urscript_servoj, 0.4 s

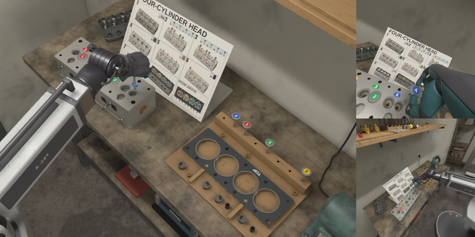R joints -28 95 32 -1 -53 23, 607 325 217, 1 24 -97, 98 17 5, 8, tips 17 27 104, 18 67 105, 7 33 73, -8 29 66, -17 31 59. Torso joints 708. Base. Camera 266 -555 1274, 29 51 -81, 87 -50 0
servoj([-0.4932, 1.6564, 0.032, -0.0253, -0.9235, 0.4025])
rq_move(234)
set_thumb([0.017, 0.027, 0.104])
set_index([0.018, 0.067, 0.105])
set_middle([0.007, 0.033, 0.073])
set_ring([-0.008, 0.029, 0.066])
set_little([-0.017, 0.031, 0.059])
set_torso([0.708])
set_base([0.000, 0.000, 0.0000])

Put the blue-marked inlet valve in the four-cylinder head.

servoj([-0.5829, 1.6398, 0.039, -0.0936, -0.9108, 0.5195])
rq_move(255)
set_thumb([0.018, 0.030, 0.103])
set_index([0.019, 0.063, 0.103])
set_middle([0.006, 0.033, 0.073])
set_ring([-0.008, 0.030, 0.065])
set_little([-0.017, 0.031, 0.060])
set_base([0.000, 0.000, 0.0001])
